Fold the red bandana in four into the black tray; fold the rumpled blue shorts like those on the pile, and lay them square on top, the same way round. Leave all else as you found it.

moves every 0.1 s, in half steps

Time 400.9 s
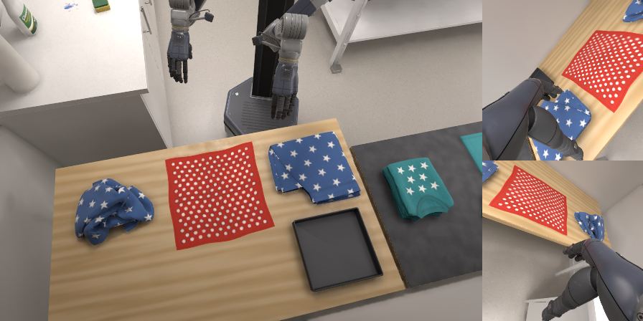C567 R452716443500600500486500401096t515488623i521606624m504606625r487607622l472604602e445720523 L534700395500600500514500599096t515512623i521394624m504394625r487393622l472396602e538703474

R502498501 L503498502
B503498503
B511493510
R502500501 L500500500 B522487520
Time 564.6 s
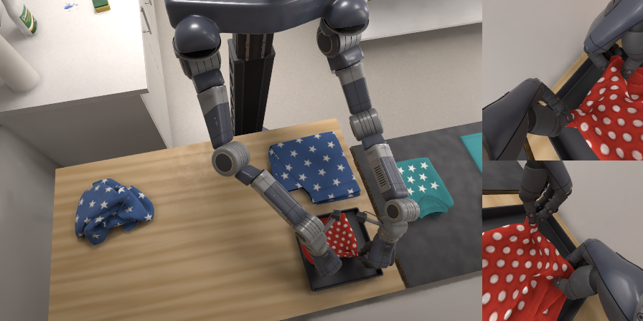C567 R576754272505600505564500423000t515536625i521551626m505550626r487547621l473549609e496696340 L607751274493600501514500599000t520458623i521449626m508450625r487453622l472451609e608705376

R501508494497502501500 L504514493499498497500
R499508493499502502500 L503512495
R501508494499502502500 L500512496499498497500
R500508496 L500512496
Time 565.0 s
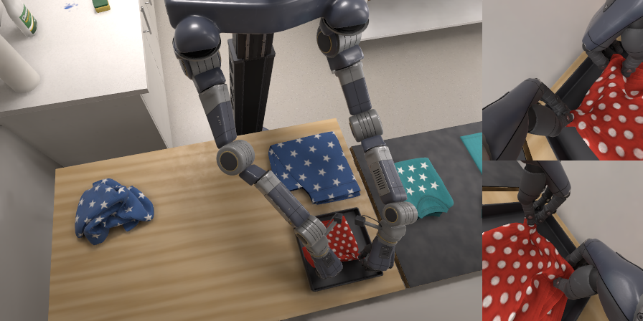C567 R576757270504600504563500423000t515536625i521551626m505550626r487547621l473549609e500694341 L608754272494600501513500599000t520458623i521449626m508450625r487453622l472451609e607704374

R499506497 L500510496
R498504499 L501506498
R497502501499502502500 L500504500499500497500
hold
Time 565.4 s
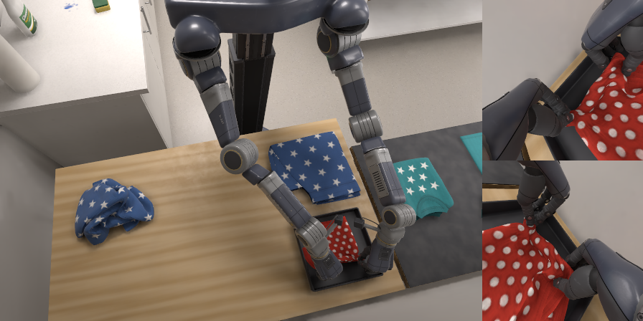C567 R577758269504600504563500422000t515536625i521551626m505550626r487547621l473549609e503692341 L608756271495600501512500599000t520458623i521449626m508450625r487453622l472451609e606703373

hold
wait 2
L498498503
R496500503t505537480i498479490m500489494r500503501l499502500 Lt500468481i497521489m497509494r500498500l500498500
R496498500t502517492i500497497m499504498r500509501l497511501 Lt497485492i499507496m497500497r500492500l498492501
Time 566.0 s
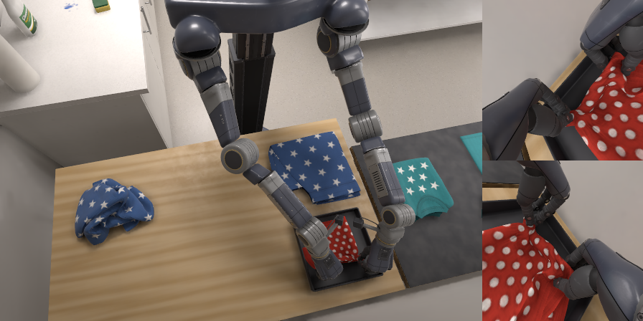C567 R577758269503600503563501422000t515537624i521551626m503551626r487547621l473549609e503692341 L608756271495600501512500599000t520458623i522448626m507450625r487452622l472451609e606704373

Rt500491499i500519501m500522501r499524501l498522501 L497496501t495508500i499490499m498488500r499482500l500486501
R498496499t500480501i500519500m502522500r499525500l500523500 Lt494517501i499485499m499487500r500485500l500483500
R498494499t500474502i499523499m502518499r501517499 L497496501t494519502i500485499m499484501l501490499
R498492499t500486501i500512499m501508499r501508499l501509499 L497496501t498512501i500491500m500491500r501494500l501493499
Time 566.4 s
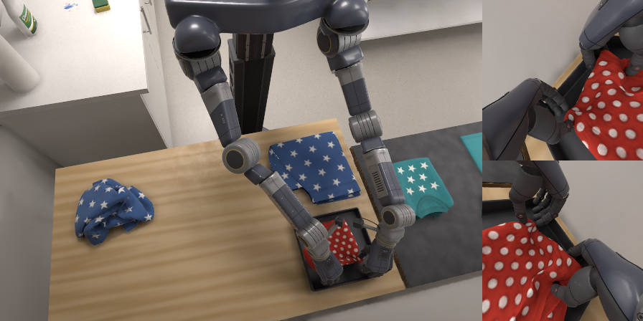C567 R577758268503600503563501422037t515521625i521572626m504573626r487573622l471574610e504691341 L608756271495600501512500599022t515471624i521434625m504436625r487436622l472433610e606703373

R496494500t500496500i500505500l501505499 L497494501t499503500i500498500m500496500r500496500
R497496501r500502500
R497496501t500501500i500499500 L497496501l500499500
R498494499 L497496501t500499501
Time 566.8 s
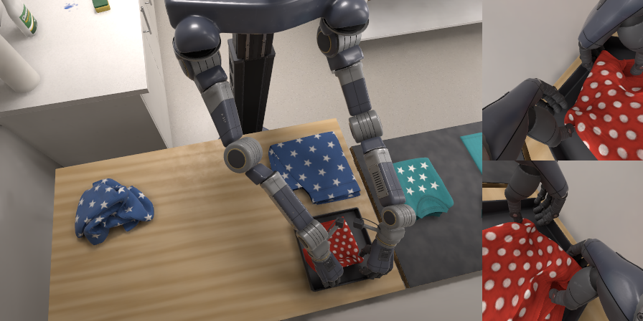C567 R577757267503600503563501422045t515517625i521577626m504576625r487577622l472579609e505690341 L608756270495600501512500599028t514475624i521432625m504432625r487432622l472430609e606703373

R498494499 L497496501
R497494501
R496496500 L497496501
R496496500
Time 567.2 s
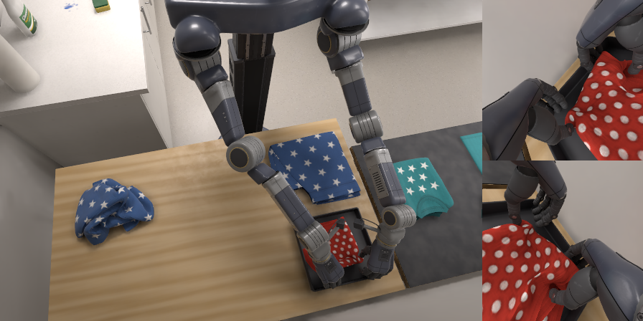C567 R577757265503600503563501422044t515517625i521576625m504576625r487577622l472579609e507688341 L608755270495600501512500599027t514474625i521432625m504432625r487432622l472430609e606703373

R497494501 L497496501
R497494501
L498494503
R495496504 L498496503
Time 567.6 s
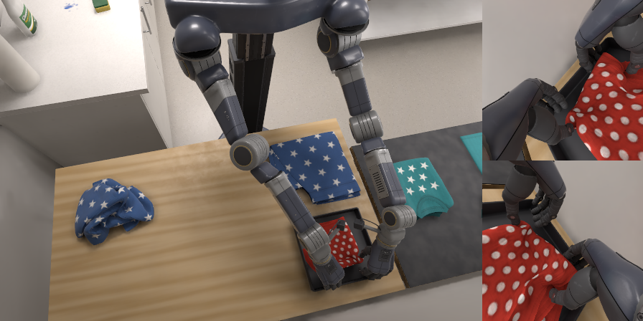C567 R577757265503600503563501422044t515517625i521576625m504576625r487577622l472579609e510685341 L608755270495600501512500599027t515474625i521432625m504432625r487432622l472430609e606702372

hold
hold
hold
hold
R495488504498500499500 L499490502
